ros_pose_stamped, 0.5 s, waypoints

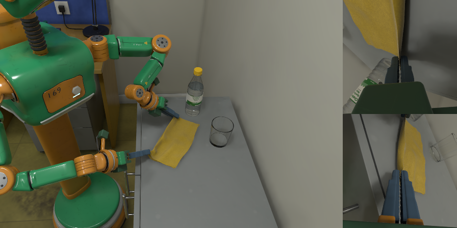R 365 110 29, 15 88 -45, 75 20 64, 2. L 320 323 25, 31 62 -72, -80 -23 -55, 3. Camera 761 -264 738, -45 57 -69, 76 65 5
right_pose: {position: {x: 0.3650, y: 0.1101, z: 0.0289}, orientation: {x: -0.388, y: -0.758, z: -0.500, w: 0.158}}
right_gripper: {position: 0.0019}
left_pose: {position: {x: 0.3202, y: 0.3227, z: 0.0254}, orientation: {x: -0.783, y: 0.497, z: 0.036, w: 0.373}}
left_gripper: {position: 0.0029}

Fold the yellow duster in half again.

right_pose: {position: {x: 0.3654, y: 0.1090, z: 0.0331}, orientation: {x: -0.388, y: -0.757, z: -0.500, w: 0.159}}
right_gripper: {position: 0.0339}
left_pose: {position: {x: 0.3203, y: 0.3225, z: 0.0254}, orientation: {x: -0.782, y: 0.498, z: 0.036, w: 0.373}}
left_gripper: {position: 0.0056}
